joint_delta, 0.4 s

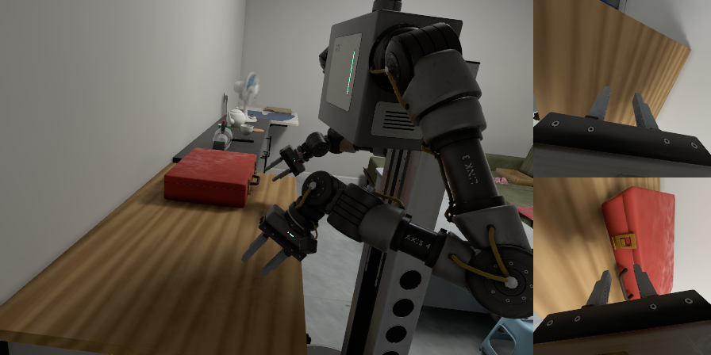R joints -48 -3 43 133 -42 -26 -59, 221 -416 107, 76 -11 -64, 64 -9 76, 40. L joints -22 36 -19 142 -22 -74 144, 322 251 119, 57 -9 -82, 81 -12 57, 40. Torso joints 864. Base. Camera 398 898 520, -11 -94 -31, -99 9 10

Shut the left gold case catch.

R437562552519488559592530 B500500500
